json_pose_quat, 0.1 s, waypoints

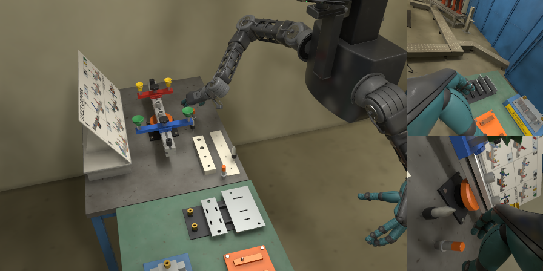R 439 -474 102, -14 -60 -79, 97 -23 0, 51, tips 15 14 124, 24 79 126, 7 80 125, -10 40 66. L 327 542 403, 63 -45 -62, -40 -89 24, 96, tips 15 12 123, 21 -106 124, 4 -106 125, -13 -107 122. Base. Camera 908 959 1202, -26 -71 -65, -93 36 -3
{"right": {"position": [0.439, -0.474, 0.102], "rotation": [0.204, 0.742, 0.587, -0.253], "gripper": 0.051, "thumb": [0.015, 0.014, 0.124], "index": [0.024, 0.079, 0.126], "middle": [0.007, 0.080, 0.125], "ring": [-0.010, 0.040, 0.066]}, "left": {"position": [0.327, 0.542, 0.403], "rotation": [0.195, 0.890, -0.140, 0.387], "gripper": 0.096, "thumb": [0.015, 0.012, 0.123], "index": [0.021, -0.106, 0.124], "middle": [0.004, -0.106, 0.125], "ring": [-0.013, -0.107, 0.122]}, "base": [0.000, 0.000, 0.000]}

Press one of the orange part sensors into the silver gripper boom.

{"right": {"position": [0.440, -0.475, 0.093], "gripper": 0.044, "thumb": [0.015, 0.020, 0.124], "index": [0.024, 0.074, 0.126], "middle": [0.007, 0.075, 0.125], "ring": [-0.010, 0.040, 0.065]}}
